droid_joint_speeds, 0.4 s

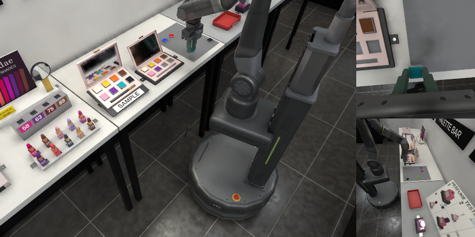R joints 8 13 106 0 61 6, 385 -115 921, 0 0 -100, -24 -97 0, 28. Torso joints 353. Camera -49 921 1708, 28 -58 -77, -89 -45 1

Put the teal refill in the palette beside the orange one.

[-0.50, 0.17, -0.25, 0.00, 0.08, 0.50, 0.76, 0.000]
